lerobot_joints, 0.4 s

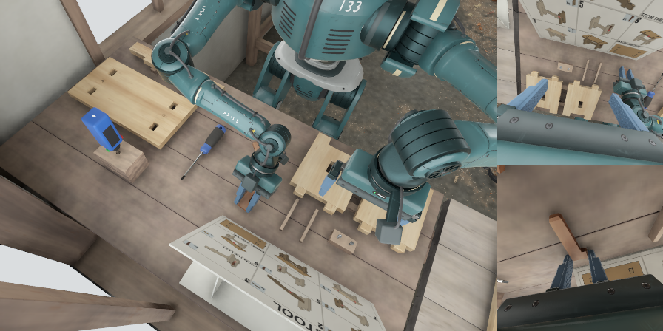R joints 74 6 -97 92 42 -84 -82, 484 43 16, 51 -4 -86, 11 99 2, 28. L joints 106 48 -84 93 -78 107 -132, 470 250 276, 0 0 -100, 0 -100 0, 110. Torso joints 356. Base. Camera 724 152 750, -42 -19 -89, -51 86 6
{"right_j1.pos": 74.0, "right_j2.pos": 6.4, "right_j3.pos": -97.3, "right_j4.pos": 92.2, "right_j5.pos": 42.4, "right_j6.pos": -84.3, "right_j7.pos": -81.8, "right_grip.pos": 25, "left_j1.pos": 105.5, "left_j2.pos": 48.4, "left_j3.pos": -83.6, "left_j4.pos": 93.4, "left_j5.pos": -78.2, "left_j6.pos": 107.1, "left_j7.pos": -132.5, "left_grip.pos": 100, "t1.pos": 355.7, "forward.pos": 0.0, "left.pos": 0.0, "turn_left.pos": 0.0}

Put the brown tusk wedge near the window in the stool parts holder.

{"right_j1.pos": 73.8, "right_j2.pos": 6.4, "right_j3.pos": -97.4, "right_j4.pos": 92.1, "right_j5.pos": 42.2, "right_j6.pos": -84.1, "right_j7.pos": -81.8, "right_grip.pos": 40, "left_j1.pos": 105.5, "left_j2.pos": 48.3, "left_j3.pos": -83.6, "left_j4.pos": 93.4, "left_j5.pos": -78.1, "left_j6.pos": 107.1, "left_j7.pos": -132.5, "left_grip.pos": 100, "t1.pos": 355.6, "forward.pos": -0.2, "left.pos": -0.1, "turn_left.pos": 0.0}
